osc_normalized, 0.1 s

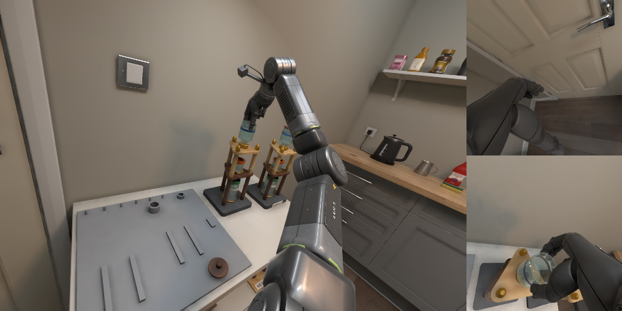R 328 -743 367, 0 0 -100, 50 -87 1, 51, tips 15 13 124, 24 79 125, 6 79 126, -10 43 56, -22 42 51. L 569 79 381, 0 0 -100, -100 0 0, 96, tips 15 12 123, 21 -106 124, 4 -106 125, -13 -107 122, -28 -104 102. Base. Head -68 17. Camera 159 -88 500, 27 -89 -37, -90 -37 23

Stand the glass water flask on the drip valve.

[0.001, 0.002, -0.012, 0.000, 0.000, 0.000, 0.23, 0.000, 0.000, 0.000, 0.000, 0.000, 0.000, 0.000, 0.000, 0.000, 0.000, 0.000, 0.000, 0.000, 0.000, 0.000, 0.000, 0.000, 0.000, 0.000, 0.000, 0.000, -1.00, 0.000, 0.000, 0.000, 0.000, 0.000, 0.000, 0.000, 0.000, 0.000, 0.000, 0.000, 0.000, 0.000, 0.000, 0.000, 0.000, 0.000, 0.000, 0.000, 0.000]
